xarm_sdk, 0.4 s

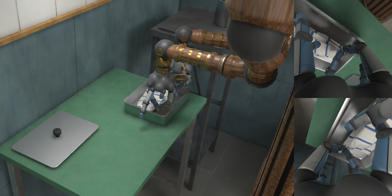R 495 -419 70, 1 1 -100, 98 -20 0, 0, tips 0 -8 175, 115 0 177, 0 11 174, -115 0 177. L 494 -224 71, 0 0 -100, -98 21 0, 1, tips 0 12 175, 129 0 171, -2 -9 173, -115 0 177. Base. Camera -17 930 926, 37 -75 -54, -87 -49 7
right.set_servo_cartesian([494.7, -418.8, 70.1, 179.8, -0.4, 78.5])
right.set_gripper_position(0)
right.move_thumb(0.0, -7.5, 175.3)
right.move_index(115.4, 0.1, 176.6)
right.move_middle(0.1, 11.2, 173.8)
right.move_ring(-115.3, 0.1, 176.9)
left.set_servo_cartesian([493.7, -223.6, 71.1, -179.8, 0.0, -101.9])
left.set_gripper_position(4)
left.move_thumb(0.0, 11.6, 175.2)
left.move_index(129.1, 0.0, 171.1)
left.move_middle(-1.6, -8.8, 173.5)
left.move_ring(-115.3, 0.0, 177.2)
base.move(0.0, 0.0, 0.0)

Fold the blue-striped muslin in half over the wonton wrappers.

right.set_servo_cartesian([493.9, -418.7, 49.5, 180.0, -0.4, 78.5])
right.move_thumb(0.0, -0.7, 171.2)
right.move_index(115.3, 0.0, 176.7)
right.move_middle(0.3, 2.3, 168.5)
right.move_ring(-115.4, 0.1, 176.9)
left.set_servo_cartesian([492.2, -223.7, 50.0, -180.1, 0.0, -101.9])
left.set_gripper_position(0)
left.move_thumb(0.0, 5.8, 171.8)
left.move_index(129.3, 0.0, 170.6)
left.move_middle(0.0, -0.3, 168.3)
left.move_ring(-115.7, 0.0, 176.9)
